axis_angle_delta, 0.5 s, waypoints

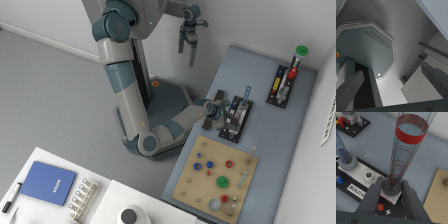R 579 -150 831, 59 26 -77, 41 -91 0, 41. L 199 116 837, 3 -39 -92, 71 -64 29, 128. Base. Camera 635 -850 2309, -24 38 -89, 91 41 -6

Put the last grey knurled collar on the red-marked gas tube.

right position: 0.0 0.0 -0.1; rotation: 0.00 0.00 -1.00 22.9; gripper: 3.1
left position: 0.0 0.0 0.0; rotation: 0.24 0.19 -0.95 0.5
base: 0.0 0.0 0.0
